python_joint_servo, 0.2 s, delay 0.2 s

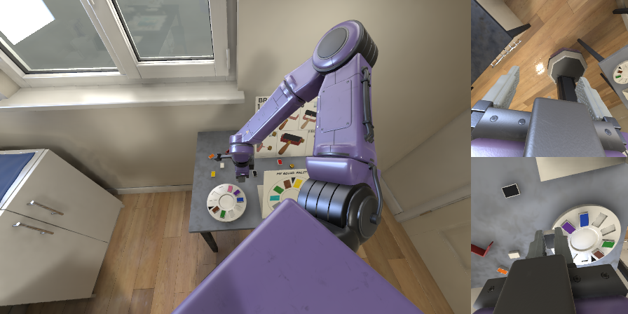R joints 137 45 5 127 81 42 -5, 359 -310 91, -2 -2 -100, -78 63 0, 18. L joints 170 -4 -13 99 31 -85 10, 468 311 437, 0 0 -100, 0 -100 0, 94. Torso joints 789. Base. Head -42 54. Camera 105 -48 736, 44 -39 -81, -67 -74 0
right.servo_j([2.384, 0.788, 0.080, 2.225, 1.413, 0.732, -0.094])
right.gripper.move(0.018)
left.servo_j([2.961, -0.070, -0.228, 1.734, 0.542, -1.480, 0.179])
left.gripper.move(0.094)
torso.move(0.789)
base.move(0.000, 0.000, 0.000)
head.move(-0.731, 0.942)

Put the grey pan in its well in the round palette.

right.servo_j([2.260, 0.779, 0.190, 2.332, 1.147, 0.746, 0.586])
right.gripper.move(0.014)
head.move(-0.730, 0.942)
